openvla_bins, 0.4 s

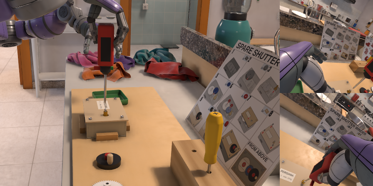R -88 -142 892, -6 94 33, 99 3 11, 36, tips 15 20 124, 22 71 126, 4 71 125, -12 71 122. L -121 -137 1080, 11 79 -60, -99 2 -15, 85, tips 15 3 125, 21 -97 125, 4 -97 126, -13 -97 122. Base. Camera 445, 3 -94 -33

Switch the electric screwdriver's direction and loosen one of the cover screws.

137 124 135 128 126 126 54 128 128 128 128 128 128 128 128 128 128 128 128 152 139 64 127 135 130 226 128 128 128 128 128 128 128 128 128 128 128 128 128 128 128
